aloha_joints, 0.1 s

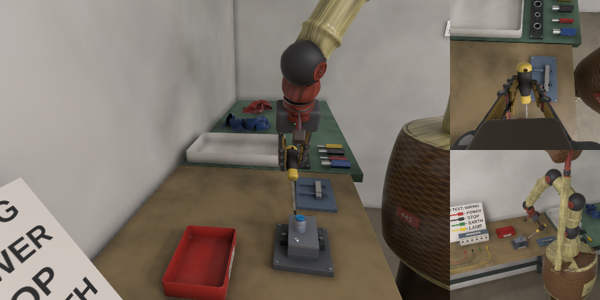R joints 6 -5 60 92 -35 47 134, 429 -157 118, -17 -41 -90, -93 38 1, 32. Torso joints 264. Camera 753 448 412, -22 -91 -36, -97 25 -4
[0.101, -0.093, 1.051, 1.608, -0.616, 0.819, 2.341, 0.24, 0.264]

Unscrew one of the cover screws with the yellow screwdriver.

[0.075, -0.086, 1.060, 1.604, -0.593, 0.851, 2.423, 0.00, 0.264]
